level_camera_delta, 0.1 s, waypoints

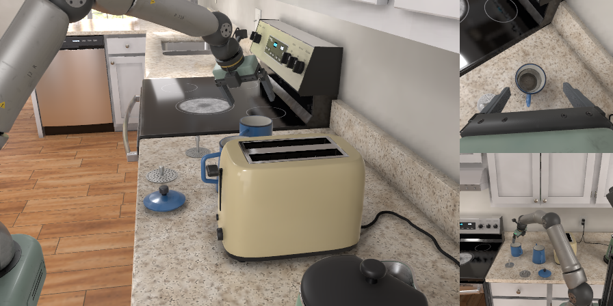R 56 331 1130, 39 85 34, 88 -24 -42, 110. Base. Camera 507, 0 40 92, 100 0 0

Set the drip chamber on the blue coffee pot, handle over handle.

R519529535518521517500 B500500500
